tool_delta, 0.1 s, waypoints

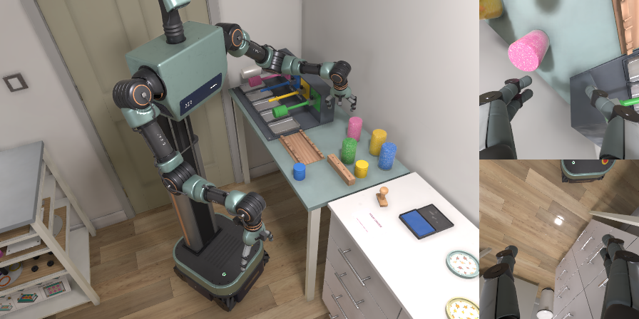R -51 1045 694, 0 100 0, 60 0 80, 126, tips 0 -75 146, 12 74 147, -12 74 147. L 376 963 1396, 16 94 30, -95 6 29, 83, tips 0 51 146, 12 -49 146, -12 -50 146. Base. Camera 1976, -7 66 74, 99 10 0

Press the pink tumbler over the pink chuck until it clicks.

R501500500500500500500t500500500i500500500m500500500 L510463509496518494501t500500500i500499500m500499500 B500500500
